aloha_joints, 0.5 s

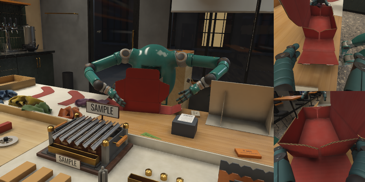R joints 60 68 -48 97 137 -50 7, 485 -114 44, -2 90 -43, 100 2 0, 126, tips 0 -88 137, 12 89 137, -12 87 139. L joints 59 91 -46 103 142 -56 9, 465 239 97, 4 -79 -61, -100 -5 0, 126, tips 0 96 133, 12 -63 150, -12 -63 149. Torso joints 401. Base. Camera 1936 220 530, -95 -18 -26, -19 98 4
[1.022, 1.581, -0.798, 1.804, 2.477, -0.979, 0.162, 1.00, 0.000, 0.096, 0.133, 0.012, -0.063, 0.150, -0.012, -0.063, 0.149, 1.048, 1.182, -0.846, 1.689, 2.391, -0.879, 0.125, 1.00, 0.000, -0.088, 0.137, 0.012, 0.089, 0.137, -0.012, 0.087, 0.139, 0.401, 0.000, 0.000, 0.000]

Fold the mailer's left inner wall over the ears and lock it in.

[1.022, 1.581, -0.797, 1.804, 2.477, -0.979, 0.162, 0.81, 0.000, 0.096, 0.133, 0.012, -0.021, 0.151, -0.012, -0.021, 0.150, 1.049, 1.182, -0.846, 1.689, 2.391, -0.880, 0.127, 1.00, 0.000, -0.080, 0.141, 0.012, 0.085, 0.139, -0.012, 0.075, 0.144, 0.401, 0.000, 0.000, 0.000]
